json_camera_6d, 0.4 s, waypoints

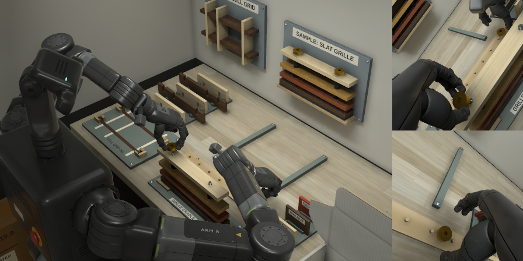R 179 191 1616, 6 80 60, 84 -37 41, 72, tips 15 5 125, 24 90 125, 6 94 125, -10 40 66, -22 39 60. L -70 43 1648, 6 79 61, -97 18 -15, 22, tips 15 -28 124, 24 -64 125, 6 -65 125, -10 -42 56, -22 -42 51. Base. Camera 2040, -6 -79 -61
{"right": {"position": [0.179, 0.191, 1.616], "rotation": [-0.547, -0.478, 0.687, 0.835, -0.370, 0.407], "gripper": 0.072, "thumb": [0.015, 0.005, 0.125], "index": [0.024, 0.090, 0.125], "middle": [0.006, 0.094, 0.125], "ring": [-0.010, 0.040, 0.066], "little": [-0.022, 0.039, 0.060]}, "left": {"position": [-0.070, 0.043, 1.648], "rotation": [0.228, 0.581, -0.781, -0.972, 0.182, -0.148], "gripper": 0.022, "thumb": [0.015, -0.028, 0.124], "index": [0.024, -0.064, 0.125], "middle": [0.006, -0.065, 0.125], "ring": [-0.010, -0.042, 0.056], "little": [-0.022, -0.042, 0.051]}, "base": [0.000, 0.000, 0.000]}

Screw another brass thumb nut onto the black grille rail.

{"right": {"position": [0.180, 0.210, 1.631], "rotation": [-0.547, -0.478, 0.687, 0.835, -0.370, 0.407], "gripper": 0.047, "thumb": [0.015, 0.015, 0.125], "index": [0.024, 0.077, 0.125], "middle": [0.006, 0.076, 0.125], "ring": [-0.010, 0.040, 0.066], "little": [-0.021, 0.040, 0.059]}, "left": {"position": [-0.068, 0.050, 1.643], "rotation": [0.241, 0.578, -0.779, -0.969, 0.193, -0.156], "gripper": 0.007, "thumb": [0.017, -0.042, 0.121], "index": [0.023, -0.057, 0.123], "middle": [0.006, -0.059, 0.123], "ring": [-0.010, -0.041, 0.057], "little": [-0.022, -0.042, 0.051]}, "base": [0.000, 0.000, 0.000]}
